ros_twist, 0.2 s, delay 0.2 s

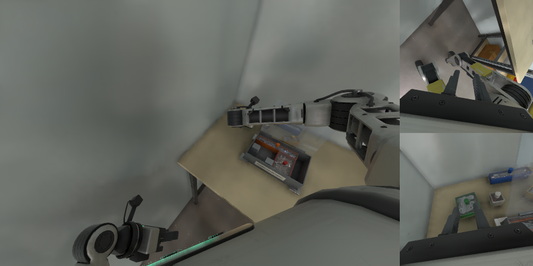R 500 -400 880, 44 -68 -58, -83 -55 2, 32. L 163 60 816, -9 -56 -82, -37 -75 55, 32. Base. Head -18 50. Camera 113 -24 1340, 61 -20 -77, -31 -95 0

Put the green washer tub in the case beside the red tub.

right_twist: {linear: {x: -0.001, y: -0.001, z: -0.002}, angular: {x: 0.00, y: 0.00, z: 0.00}}
right_gripper: {position: 0.032}
left_twist: {linear: {x: 0.000, y: 0.000, z: 0.000}, angular: {x: 0.00, y: 0.00, z: 0.00}}
left_gripper: {position: 0.032}
cmd_vel: {linear: {x: 0.000, y: 0.000}, angular: {z: 0.00}}
head: {pan: 0.00, tilt: 0.00}
